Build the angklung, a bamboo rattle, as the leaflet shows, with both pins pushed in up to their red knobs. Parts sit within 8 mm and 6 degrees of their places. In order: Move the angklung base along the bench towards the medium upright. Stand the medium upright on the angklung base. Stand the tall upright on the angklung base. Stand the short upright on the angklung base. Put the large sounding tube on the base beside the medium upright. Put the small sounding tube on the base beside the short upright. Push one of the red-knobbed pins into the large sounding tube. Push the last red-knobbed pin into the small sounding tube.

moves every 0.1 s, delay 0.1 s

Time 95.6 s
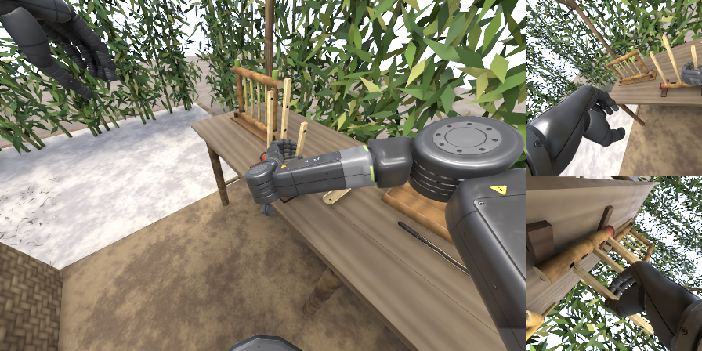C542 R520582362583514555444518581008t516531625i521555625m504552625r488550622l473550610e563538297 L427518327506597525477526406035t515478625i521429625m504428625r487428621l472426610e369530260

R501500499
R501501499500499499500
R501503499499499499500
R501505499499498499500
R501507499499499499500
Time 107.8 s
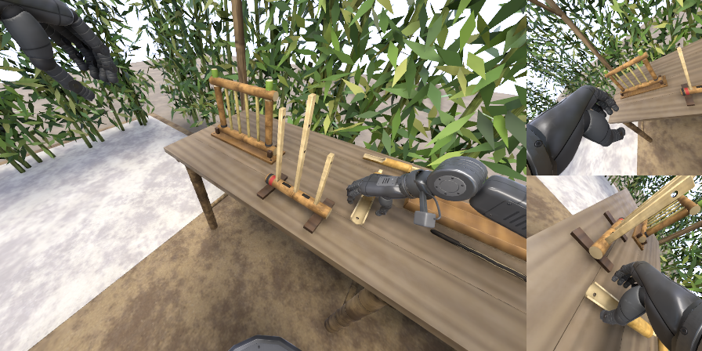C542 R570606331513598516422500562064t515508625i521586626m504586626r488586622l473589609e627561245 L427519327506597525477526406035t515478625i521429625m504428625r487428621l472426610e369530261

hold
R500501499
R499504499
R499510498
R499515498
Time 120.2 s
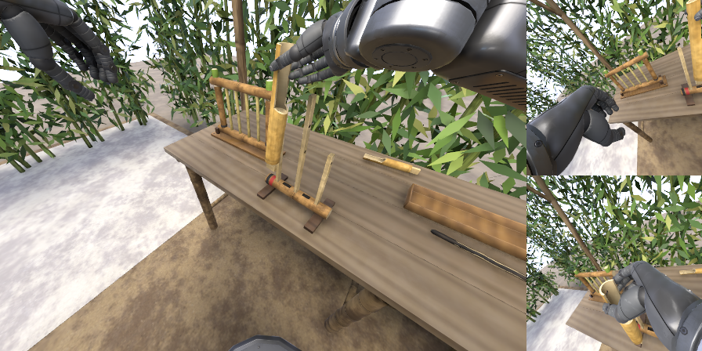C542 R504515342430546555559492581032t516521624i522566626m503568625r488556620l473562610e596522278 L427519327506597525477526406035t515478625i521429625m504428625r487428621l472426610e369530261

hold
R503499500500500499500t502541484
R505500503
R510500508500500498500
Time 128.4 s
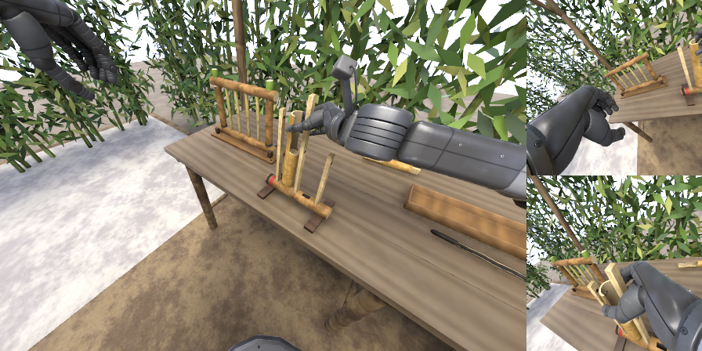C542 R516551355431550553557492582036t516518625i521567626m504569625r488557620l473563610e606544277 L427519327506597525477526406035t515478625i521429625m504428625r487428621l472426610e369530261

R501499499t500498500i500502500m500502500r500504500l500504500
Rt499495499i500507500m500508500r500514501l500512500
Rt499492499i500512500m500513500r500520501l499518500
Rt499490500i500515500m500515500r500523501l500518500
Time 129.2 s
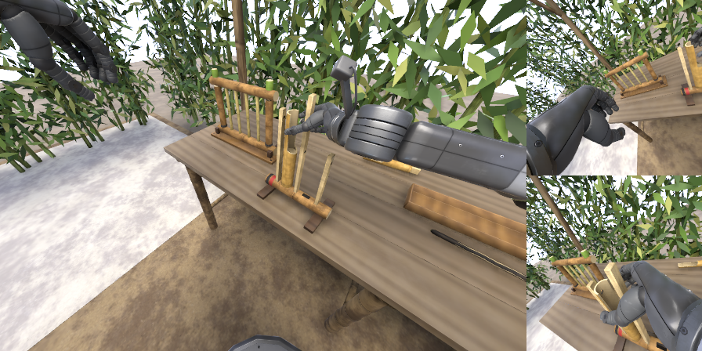C542 R516551355431550553557492582065t515507624i521586626m504587625r488586621l473588610e606544277 L427519327506597525477526406035t515478625i521429625m504428625r487428621l472426610e369530260

hold
Rt500501500
hold
hold
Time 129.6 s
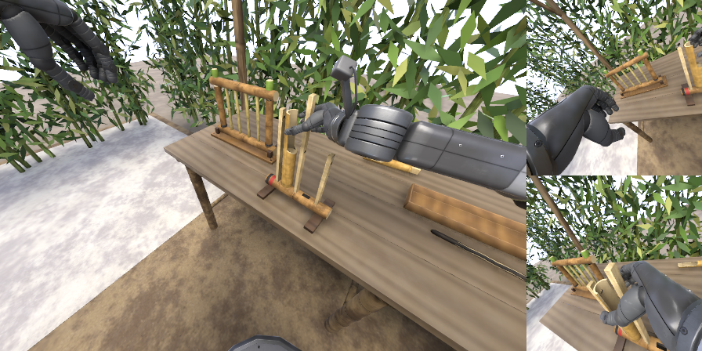C542 R516551355431550553557492582065t515507624i521586626m504586625r488586621l473589609e606544277 L427519327506597525477526406035t515478625i521429625m504428625r487428621l472426610e369530260

hold
hold
hold
hold
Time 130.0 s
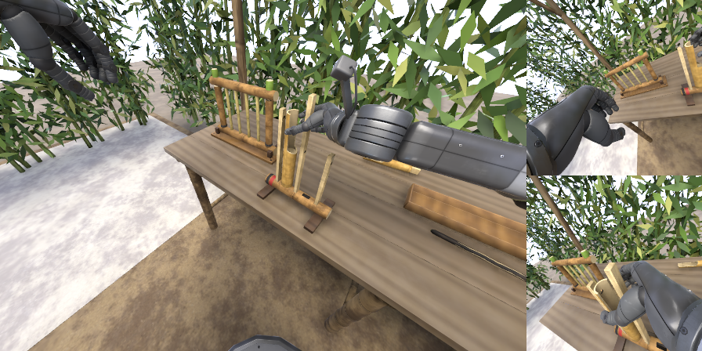C542 R516551355431550553557492582064t515507624i521586626m504586625r488586621l473589609e606544277 L427519327506597525477526406035t515478625i521429625m504428625r487428621l472426610e369530260

hold
hold
hold
hold
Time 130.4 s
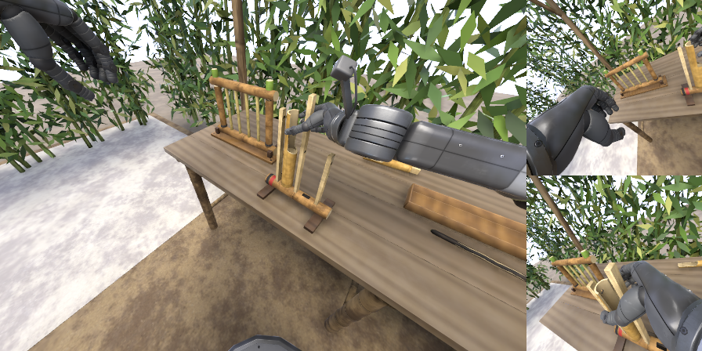C542 R516551355431550553557492582064t515507624i521586626m504586625r488586621l473589609e606544277 L427519327506597525477526406035t515478625i521429625m504428625r487428621l472426610e369530260

hold
hold
hold
R503497497
R506495495
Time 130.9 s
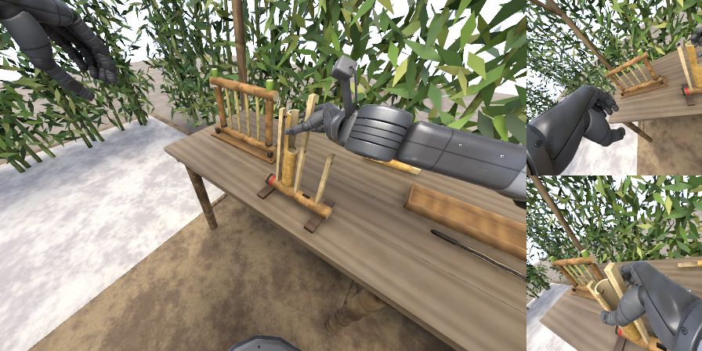C542 R516551355431550553557492582064t515507624i521586626m504586625r488586621l473589609e606544277 L427519327506597525477526406035t515478625i521429625m504428625r487428621l472426610e369530260

R511490491e509492490
R515487488
R520483484
R522482483
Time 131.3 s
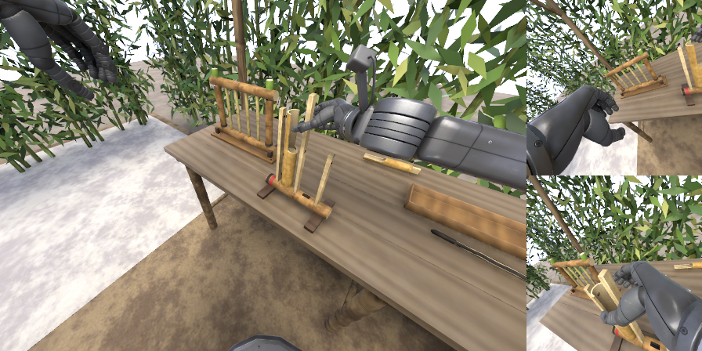C542 R521547351431550553557492582064t515507624i521586626m504586625r488586621l473589609e609541274 L427519327506597525477526406035t515478625i521429625m504428625r487428621l472426610e369530260

R521482484
R518484486
R513489489
R508493493
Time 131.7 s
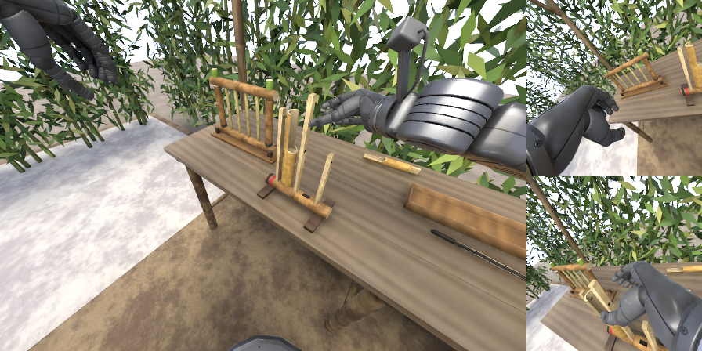C542 R529541345431550553557492582064t515507624i521586626m504586625r488586621l473589609e615540266 L427519327506597525477526406035t515478625i521429625m504428625r487428621l472426610e369530261

hold
R501498499
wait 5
R500499499
hold
hold
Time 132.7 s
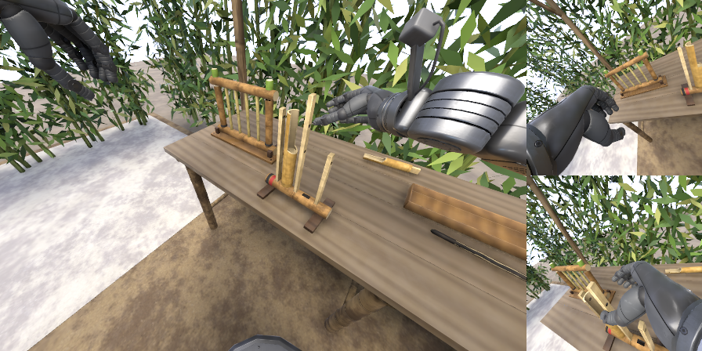C542 R530540345431550553557492582064t515507624i521586626m504586625r488586621l473589609e617540264 L427519327506597525477526406035t515478625i521429625m504428625r487428621l472426610e369530261

B501499500
B505493500
B513481501
B523468501
B529460501
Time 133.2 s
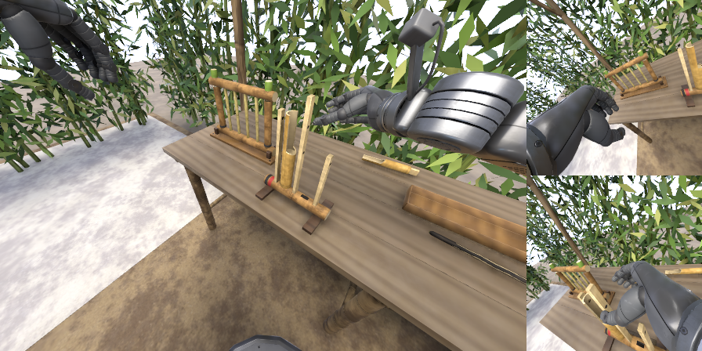C542 R530539345432550553557491582064t515507624i521586626m504586625r488586621l473589609e619540265 L427519327507597525477526406035t515478625i521429625m504428625r487428621l472426610e371531262

B531457501
B528460501
B522469501
B513482501
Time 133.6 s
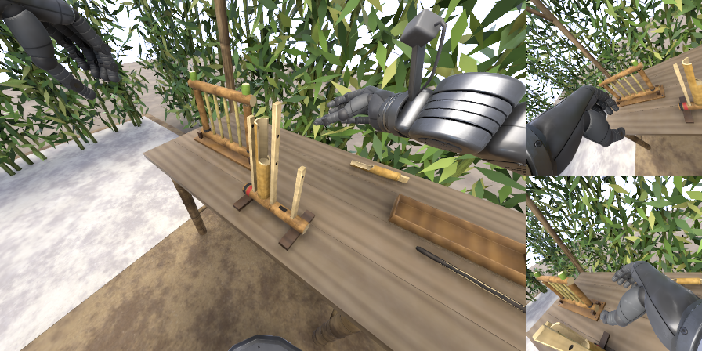C542 R530540345431550553557492582064t515507624i521586626m504586625r488586621l473589609e615539263 L427519327505597525476525406035t515478625i521429625m504428625r487428621l472426610e368530260

hold
hold
hold
hold
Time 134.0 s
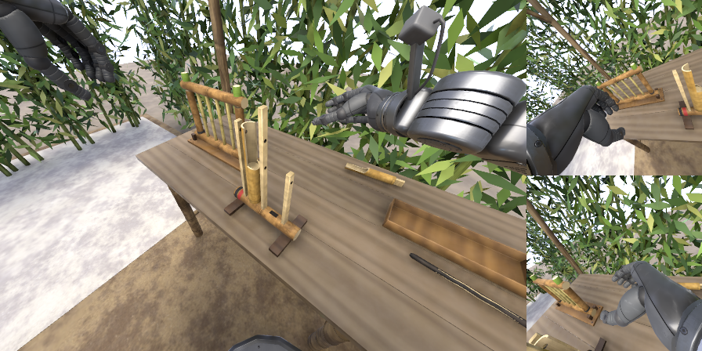C542 R529539344431550553557491582064t515507624i521586626m504586625r488586621l473589609e616539264 L426518327506597525477526406035t515478625i521429625m504428625r487428621l472426610e368531260

hold
hold
hold
hold
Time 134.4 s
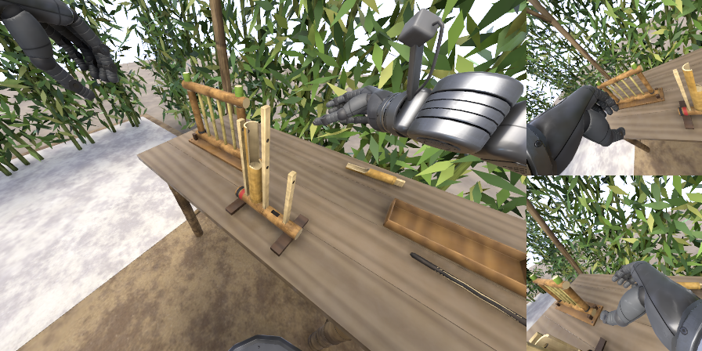C542 R530540345431550553557492582064t515507624i521586626m504586625r488586621l473589609e616540264 L427519327506597525477525406035t515478625i521429625m504428625r487428621l472426610e369530260

R503501500499500499500t500502500m500498500r500498500l500497500
R508505504497500497500t501504500m500499500 L500499499
R516511511494500494500t501513500i500495500m500497500r500498500
R523515515492500491500t500501500i500501500m500499500
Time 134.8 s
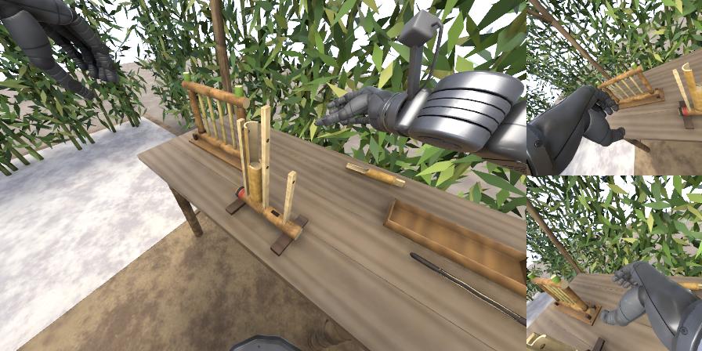C542 R531541345432552552557492582062t515509624i521586626m504585625r488585621l473586609e617540264 L427519327506597525477526406035t515478625i521429625m504428625r487428621l472426610e369530261

R530520519490501488500t500508500i500496500m500496500 L501499499
R534523521488501486500t500495500i501500500m500499500
R534525522487500486500t500496500i500499500
R534525523487500486500m500501500e495496506
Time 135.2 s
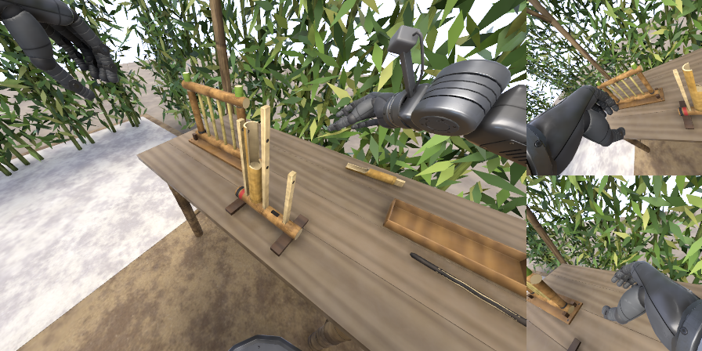C542 R543550353442569544556495583052t515516624i521583626m504582625r488584621l473586609e617540264 L427519327506597525477526406035t515478625i521429625m504428625r487428621l472426610e369530261

R534526522488501485500e492494509
R535525522489501484500
R534526521489501484500
R535527521489501484500
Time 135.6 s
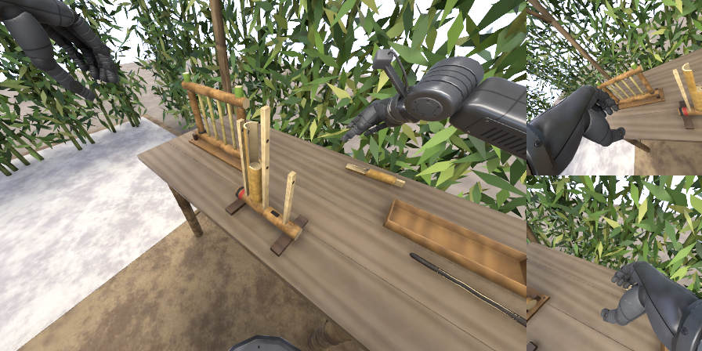C542 R557561362458586530556498583058t515511624i521583626m504583625r488584621l473586609e614538267 L427519327506597525477526406035t515478625i521429625m504428625r487428621l472426610e369530261

R534527520489501485500
R534528519489502485500
R535528518490501484500
R536528516490501484500
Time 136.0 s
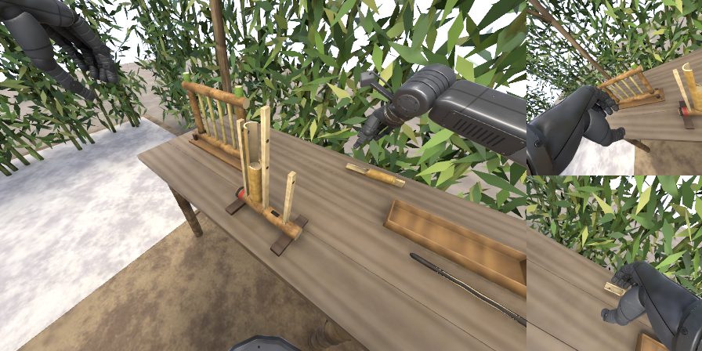C542 R572573370478596516557500582058t515511624i521583626m504583625r488584621l473586609e609539273 L427519327506597525477526406035t515478625i521429625m504428625r487428621l472426610e369530260

R538527513489501484500e483501515
R539528510489500484500
R540527509490500484500
R539529508490500485500
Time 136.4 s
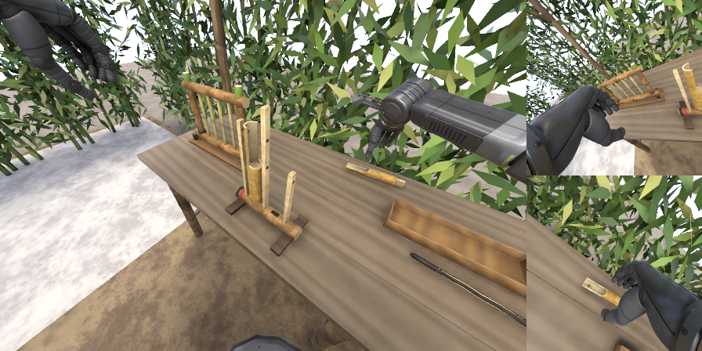C542 R588585375500600500557500582058t515511624i521583626m504583625r488584621l473586609e602540280 L427519327506597525477526406035t515478625i521429625m504428625r487428621l472426610e369530260

R533529506491500487500
R526530504493500490500
R515528502496500493500
R508526501
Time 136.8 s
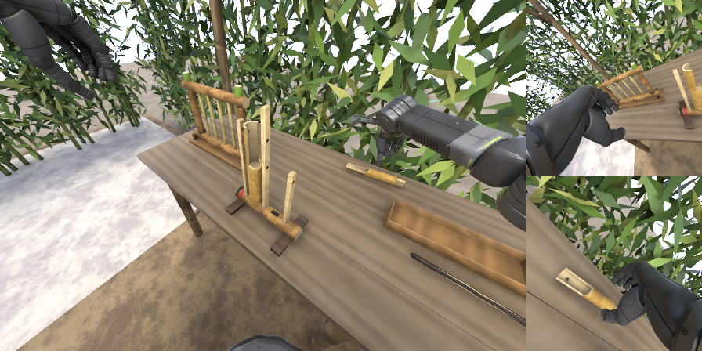C542 R602597378518598487557501582058t515511624i521583626m504583625r488584621l473586609e596545285 L427519327506597525477526406035t515478625i521429625m504428625r487428621l472426610e369530260

R503519500
R501511499
R500504499500500500500
hold
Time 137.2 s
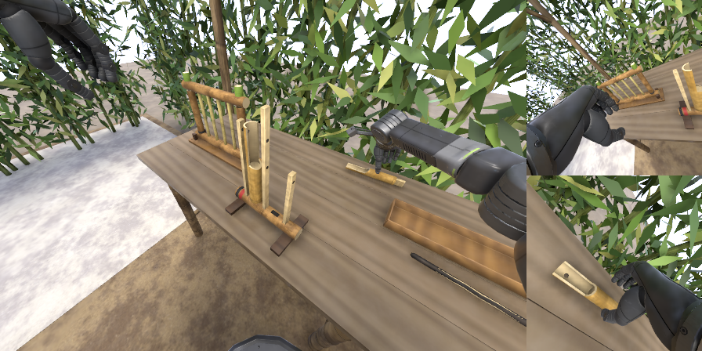C542 R604606378521597486557500582058t515511624i521583626m504583625r488584621l473586609e594550287 L427519327506597525477526406035t515478625i521429625m504428625r487428621l472426610e369530260

hold
hold
R500501498
R500504498
R501510498
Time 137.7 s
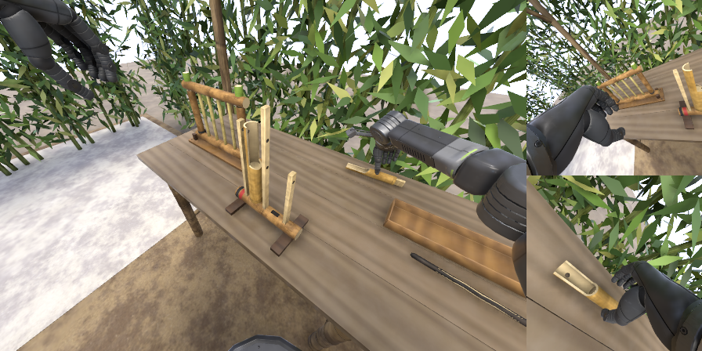C542 R604607378521597485557500582058t515511624i521583626m504583625r488584621l473586609e594550287 L427519327506597525477526406035t515478625i521429625m504428625r487428621l472426610e369530260

R501515499e497505502
R500517499
R500516499
R501512498
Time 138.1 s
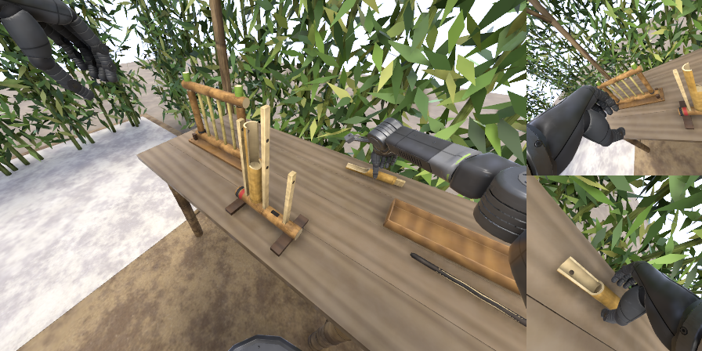C542 R604612378521597485557500582058t515511624i521583626m504583625r488584621l473586609e594552287 L427519327506597525477526406035t515478625i521429625m504428625r487428621l472426610e369530260

R501507499
hold
hold
hold
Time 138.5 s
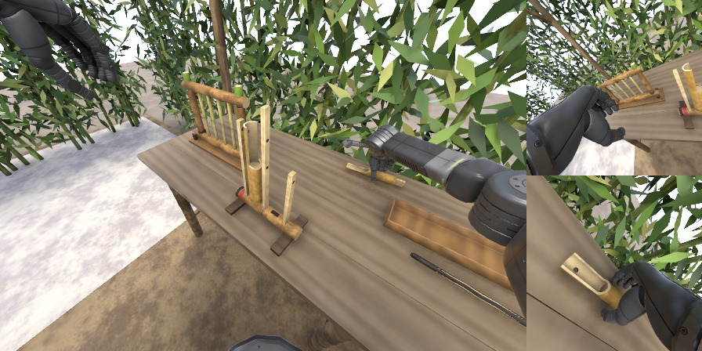C542 R605616378521597485557500582058t515511624i521583626m504583625r488584621l473586609e593554287 L427519327506597525477526406035t515478625i521429625m504428625r487428621l472426610e369530260

Rt500505500i500496500m500495500r500495500l500494500
hold
Rt500505500i500496500m500495500r500495500l500494500
Rt500504500i500495500m500495500r500495500l500494500
Rt500504500i500495500m500495500r500495500l500494500
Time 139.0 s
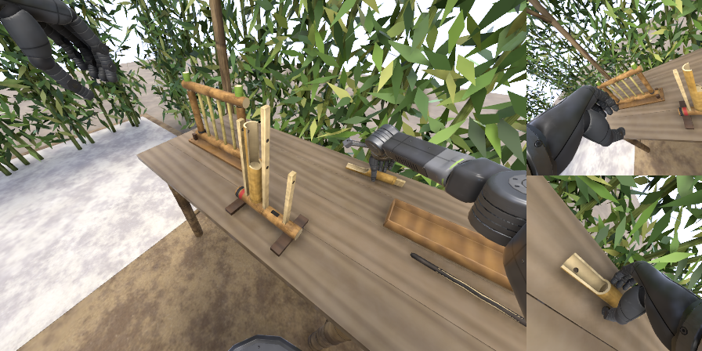C542 R605616378521597485557500582049t515515624i521579626m504578625r488579622l473580609e593554287 L427519327506597525477526406035t515478625i521429625m504428625r487428621l472426610e369530260

Rt500504500i500494500m500495500r500495500l500494500
Rt500504500i500494500m500495500r500495500l500494500
Rt500504500i500494500m500495500r500495500l500495500
Rt500504500i500493500m500495500r500495500l500495500
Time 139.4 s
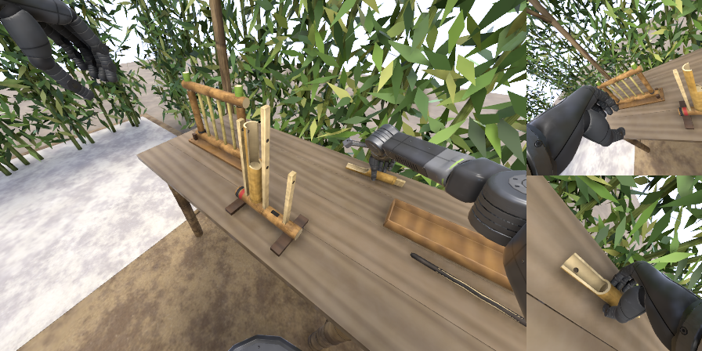C542 R605616378521597485557500582037t515520624i521572626m504572625r488573622l473572609e593554287 L427519327506597525477526406035t515478625i521429625m504428625r487428621l472426610e369530260

Rt500504500i500493500m500495500r500495500l500495500
Rt499500500i500498500m500497500r500495500l500495500
Rt500509498i500495498m500499499r500494500
Rt501518496i500492497m500498498
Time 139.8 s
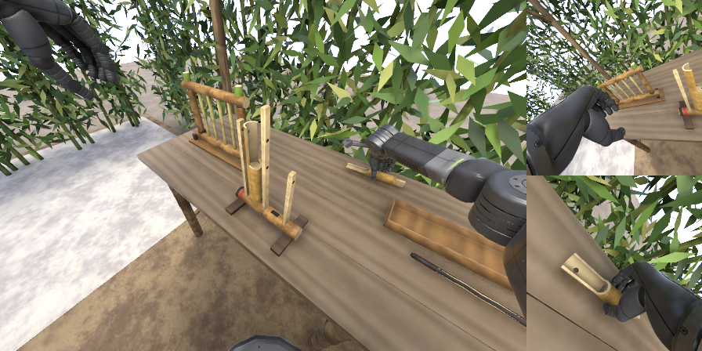C542 R605616378521597485557500582032t515521625i521567626m504567626r488567622l473565609e593554287 L427519327506597525477526406035t515478625i521429625m504428625r487428621l472426610e369530260

Rt502524493i500489496m500496498r500497499
R500498498t501523494r500496499
R500496498i500488497m500495499l500499500
R500491499i500487497r500496499
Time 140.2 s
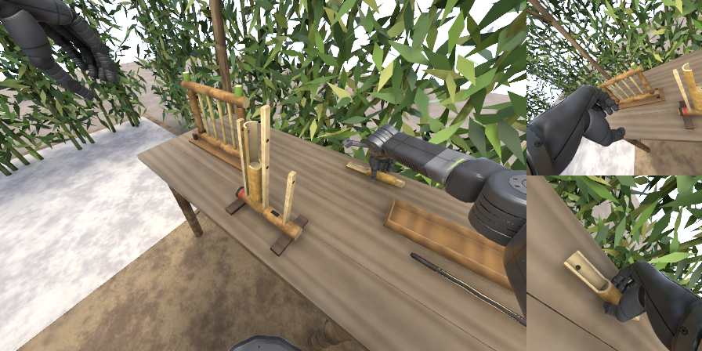C542 R605616378521597485557500582029t516524624i521567625m504567625r487566622l473564609e594554287 L427519327506597525477526406035t515478625i521429625m504428625r487428621l472426610e369530260

R500483499
R500474499m501494498
R500465499
R500463499
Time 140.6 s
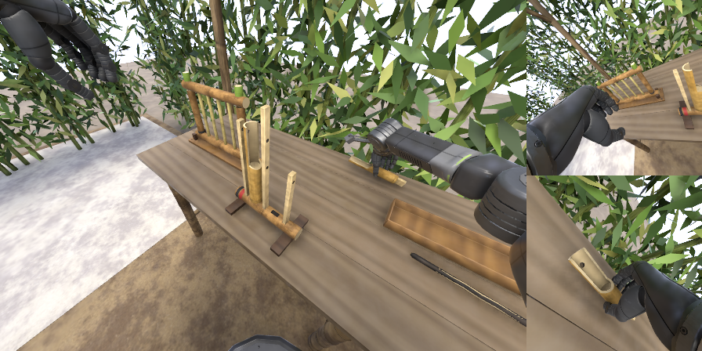C542 R605610378521597485557500582028t516524624i522566626m504567625r487565622l473563609e594551286 L427519327506597525477526406035t515478625i521429625m504428625r487428621l472426610e369530260

R500463500
R500470499e498485499
R500480499e497488500
R500489499
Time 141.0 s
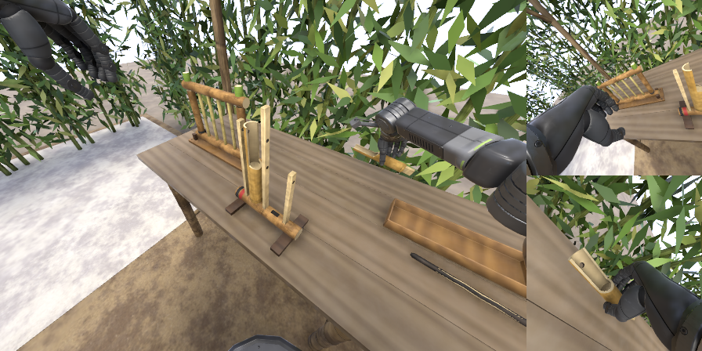C542 R605597378521597485557500582028t516524624i522566626m504567625r487565622l473563609e595545286 L427519327506597525477526406035t515478625i521429625m504428625r487428621l472426610e369530260

hold
R500498499
hold
hold
B497501499
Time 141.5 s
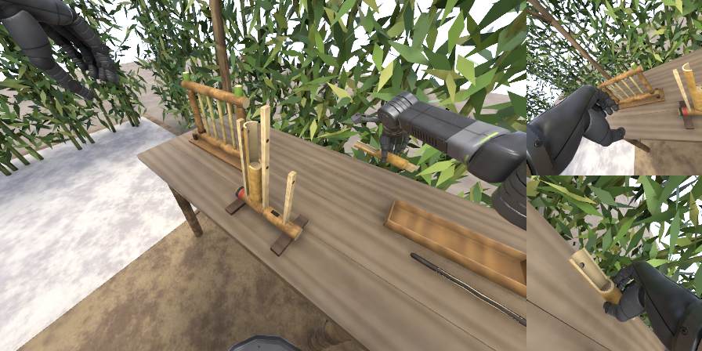C542 R604594378521597485557500582028t516524624i522566626m504567625r487565622l473563609e594544286 L427519327506597525477526406035t515478625i521429625m504428625r487428621l472426610e369530260

B488505496
B475510492
B463516488
B453520486
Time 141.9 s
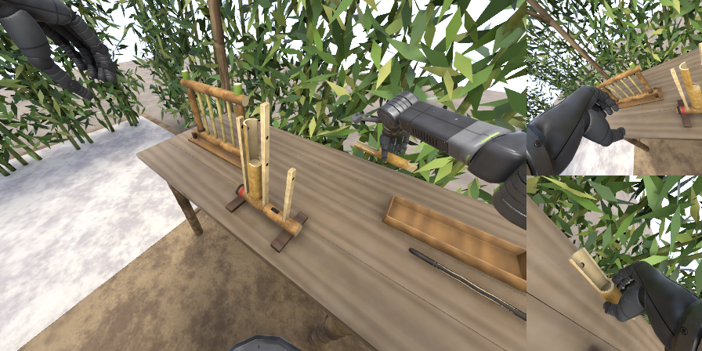C543 R604595377521597485557501582028t516524624i522566626m504567625r487565622l473563609e594543284 L427519326506597524477525406035t515478625i521429625m504428625r487428621l472426610e368530258

Rt499521494r501496499 B447522484
B445523483
B445523483
B449521484
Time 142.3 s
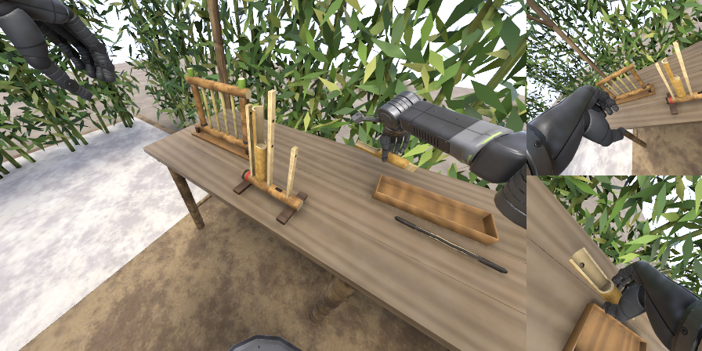C542 R605593378521597486557500582028t516524624i522566626m504567625r488565622l473563609e595543286 L427518327506597525477526406035t515478625i521429625m504428625r487428621l472426610e369530260

B456518486
B466515489
B478510493
hold
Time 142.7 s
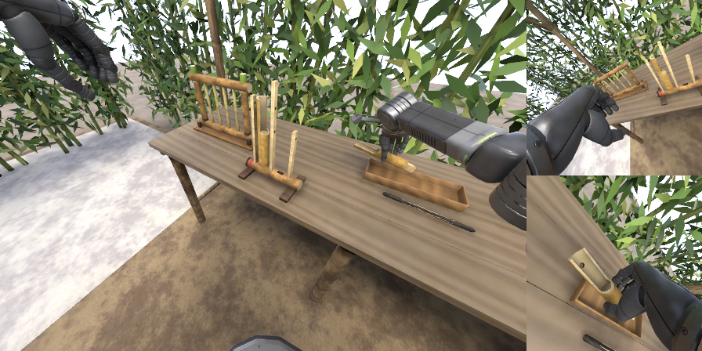C542 R605594379521597486557500582028t516524624i522566626m504567625r488565622l473563609e594544288 L427519328506597525477526406035t515478625i521429625m504428625r487428621l472426610e369531262

hold
hold
hold
hold
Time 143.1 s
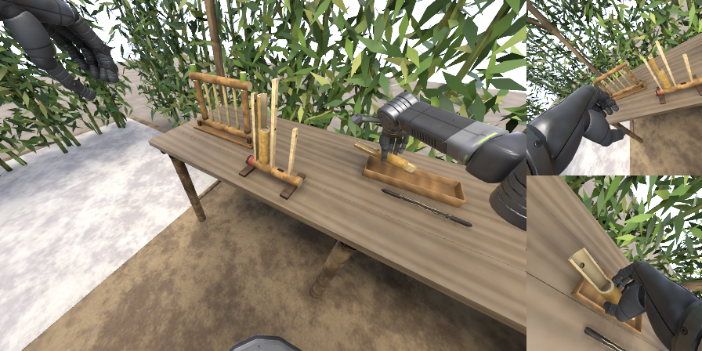C542 R605595378521597485557500582028t516524624i522566626m504567625r488565622l473563609e594544286 L427519328506597525477525406035t515478625i521429625m504428625r487428621l472426610e369530260

hold
hold
hold
hold
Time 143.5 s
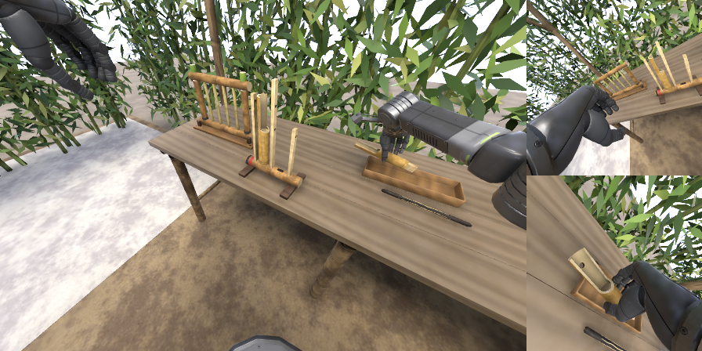C542 R605594378521597485557500582028t516524624i522566626m504567625r488565622l473563609e595544286 L427519327506597525477526406035t515478625i521429625m504428625r487428621l472426610e369530260

hold
hold
R496495497501500502500
R490492495502500504500
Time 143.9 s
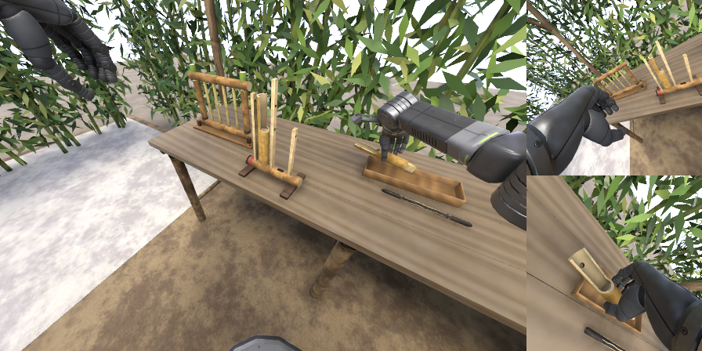C542 R604594378521597485557500582028t516524624i522566626m504567625r488565622l473563609e594544286 L427519327506597525477526406035t515478625i521429625m504428625r487428621l472426610e369530260

R479486492504500508500
R469481489506500512500
R461475486507500515500
R456473484508500517500
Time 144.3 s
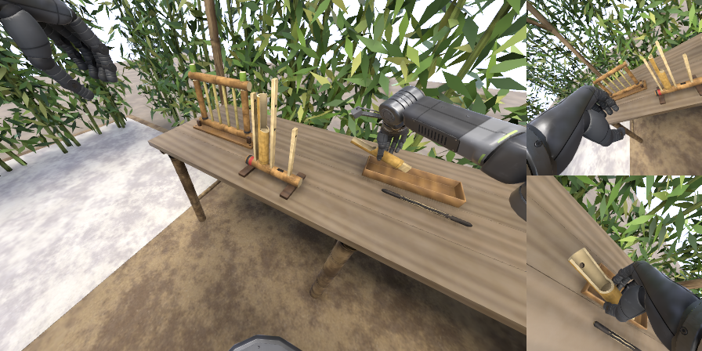C542 R596590376511599490557502582028t516524624i522566626m504567625r488565622l473563609e599541283 L427519327506597525477526406035t515478625i521429625m504428625r487428621l472426610e369530260

R453471484508500519500e514491486
R453471484508500519500e512493488
R452472483509500519500e512496488
R452474482510500518500e512499488
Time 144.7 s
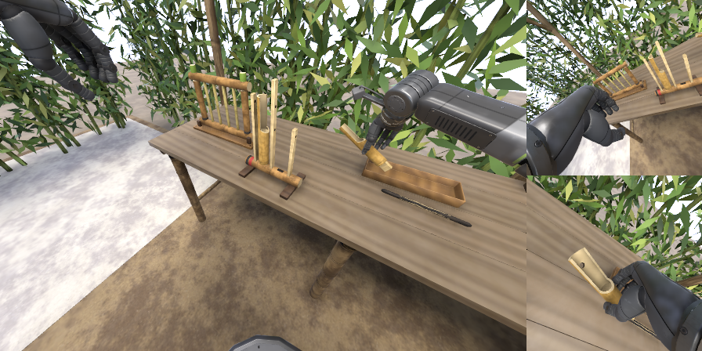C542 R577579370486599502556506583028t516524624i522566626m504567625r488565622l473563609e605538277 L427519327506597525477526406035t515478625i521429625m504428625r487428621l472426610e369530260

R452474481511500518500e511500489
R452476480512500517500e509501491
R452477480512500517500i498488496r501495498e508502492
R452477481512499517500e505502495
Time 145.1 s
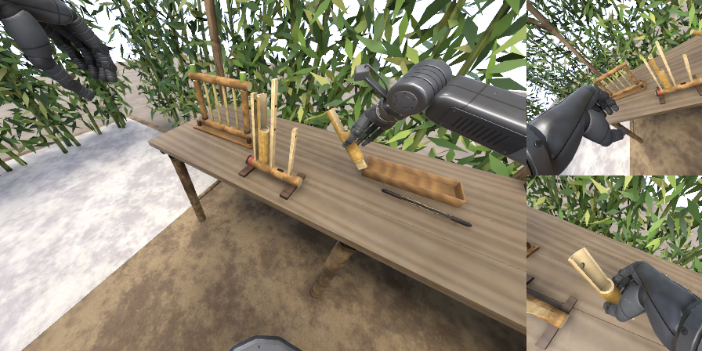C542 R556569363463591517554506584028t516524624i522566626m504567625r488565622l473563609e610538272 L427519327506597525477526406035t515478625i521429625m504428625r487428621l472426610e369530260

R452477481512499516500e502501498
R452478482512500516500m500495499r500497499
R451478487513500516500
R451480493513500516500
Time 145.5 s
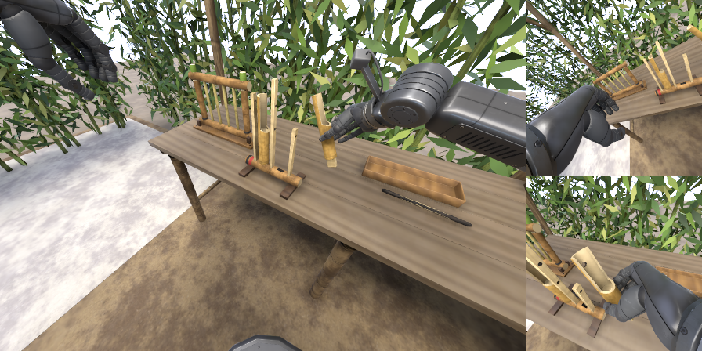C542 R535559357444576532553504585028t516524624i520566625m504567625r488564621l473563609e611538271 L427519327506597525477526406035t515478625i521429625m504428625r487428621l472426610e369530260

R449480501513500515500e482504519
R450481507513500514500e476505523
R454482510512500513500e475507523
R460485510510500512500e474510522
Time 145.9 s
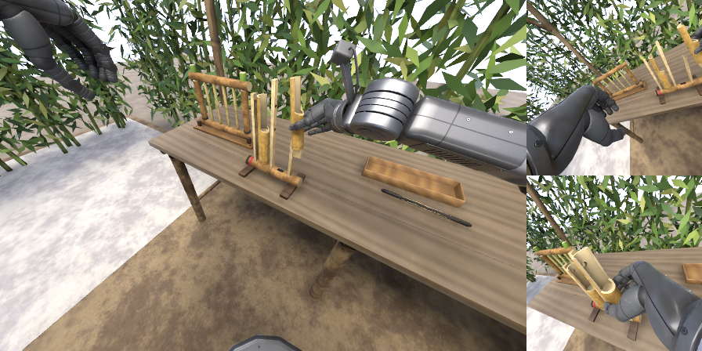C542 R514551357430556544552499585028t515524624i520566625m504567625r488564621l473563609e604541279 L427519327506597525477526406035t515478625i521429625m504428625r487428621l472426610e369530261

R471489507508501508500e480507516
R482492504506500505500
R493495501
hold
